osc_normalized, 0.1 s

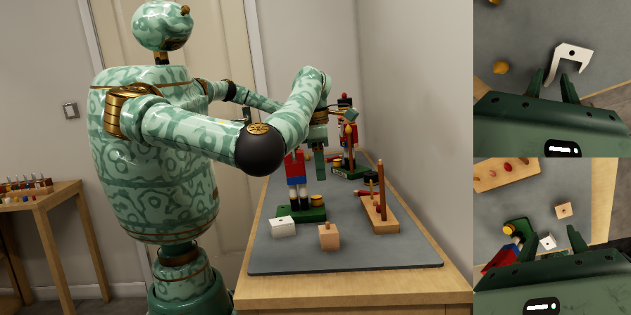R 454 -99 991, 0 0 -100, -2 -100 0, 56. L 368 600 843, 0 0 -100, -67 -74 0, 34. Base. Camera 426 -958 1255, -19 95 -23, 97 16 -15

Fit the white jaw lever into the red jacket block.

[0.000, 0.000, 0.000, 0.000, 0.000, 0.000, -0.02, 0.001, 0.001, -0.035, 0.000, 0.000, 0.000, 0.38, 0.000, 0.000, 0.000]
